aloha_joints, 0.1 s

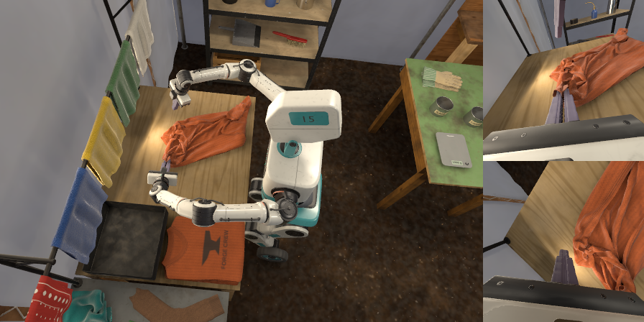R joints 97 35 -86 70 80 -86 -9, 646 -257 942, 31 -4 -95, -65 72 -24, 0. L joints 106 19 -148 67 -144 -44 60, 615 18 873, 18 -85 -50, -98 -16 -9, 5. Torso joints 281. Base. Camera 203 672 2304, 3 -46 -89, -98 -18 6
[1.854, 0.327, -2.579, 1.176, -2.512, -0.769, 1.048, 0.04, 1.689, 0.607, -1.501, 1.217, 1.403, -1.498, -0.151, 0.00, 0.281, 0.000, 0.000, 0.000]

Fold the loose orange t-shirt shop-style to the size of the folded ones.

[1.854, 0.327, -2.579, 1.176, -2.512, -0.769, 1.048, 0.05, 1.681, 0.607, -1.496, 1.231, 1.396, -1.484, -0.116, 0.12, 0.281, 0.000, 0.000, 0.000]
